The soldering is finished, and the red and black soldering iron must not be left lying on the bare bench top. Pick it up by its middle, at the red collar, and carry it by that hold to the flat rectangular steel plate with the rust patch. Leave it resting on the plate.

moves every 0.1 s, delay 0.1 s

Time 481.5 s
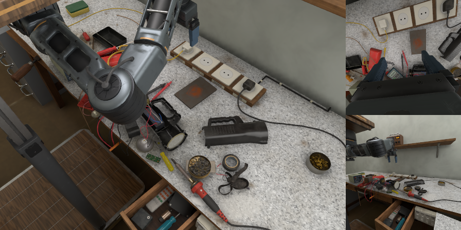C554 R507635428509599513571503430094e472607340

R499498500
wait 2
R498499499
Re498499498
Re498498498
Re499496500
Re499496500
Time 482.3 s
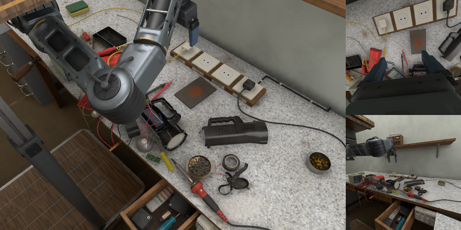C554 R507635428509599513571503429094e471606340

R499499500e498496499
Re498496499
Re498495499
Re497495499
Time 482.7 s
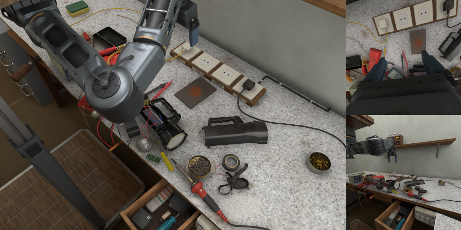C554 R507635428509599514571503429094e471604340

Re497494499
Re496494499
Re496494499
Re496492499
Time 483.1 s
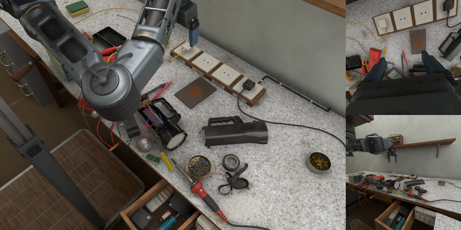C554 R507635428509599514571503429094e469602339

R499499499e496493499
Re496494499
Re496494500
Re496493500
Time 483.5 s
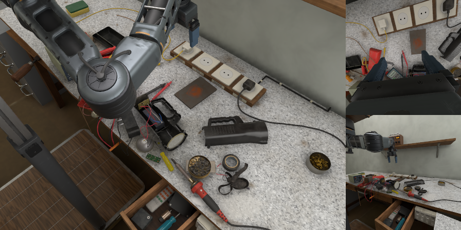C554 R507636428509599513571503430094e468599339

Re496492500
Re496493500
Re496493500
Re496493500
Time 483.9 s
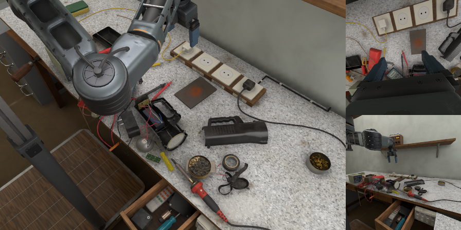C554 R507636428509599513571503430094e466596339

Re496493500
Re496493500
Re496493501
Re495492501
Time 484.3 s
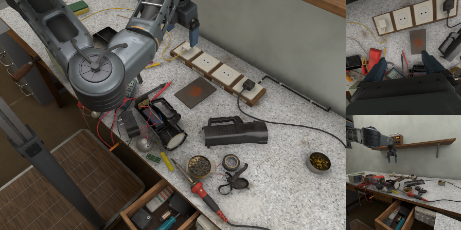C554 R507636428509599514571503430094e465593339

Re495491501
R499498499e495491501
Re495491501
Re495490501
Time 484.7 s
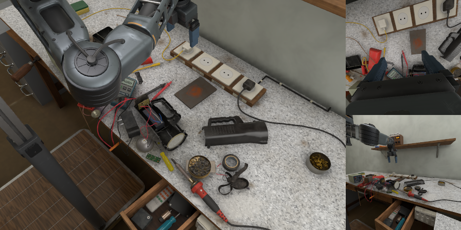C554 R507636428509599513571503430094e462589339

Re495490501
Re495490502
Re495491502
Re496492501
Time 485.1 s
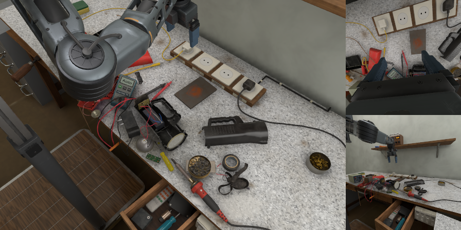C554 R507635428509599514571503430094e460585340

R499497500e498494501
R499497500e498495501
Re498496501
hold
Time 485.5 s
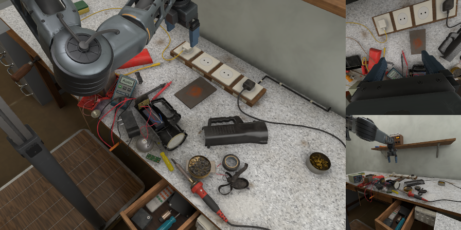C554 R507635428509599514571503430094e459582340

hold
Re500498500
hold
hold
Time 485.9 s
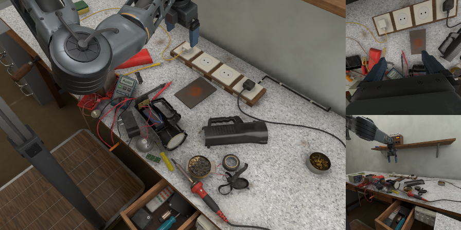C554 R507635428509599514571503430094e459582341

hold
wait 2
R501497498500502499500
R505496496501506499500e496505500
R510494494502511498500e492511501
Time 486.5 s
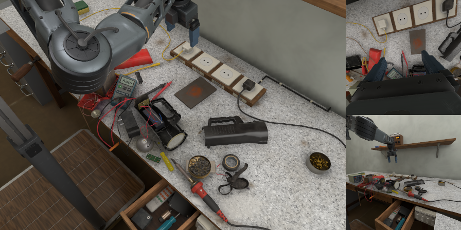C554 R508635428510599513570503429094e459581340

R515492490503516497500e489516502
R519491485504521497500e485520502
R521490479506526497500e481525503
R524489472507531496500e478528505
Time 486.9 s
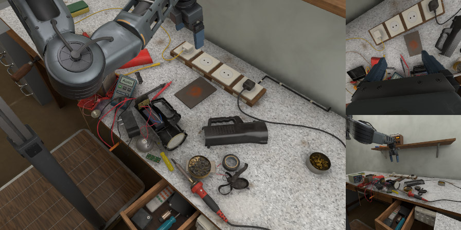C554 R514633424516598515553504415094e454588341

R524490464507535496500e476531508
R522491457508538497500e475532511
R520494449509541497500e472534514
R517498442510542497500e470535517
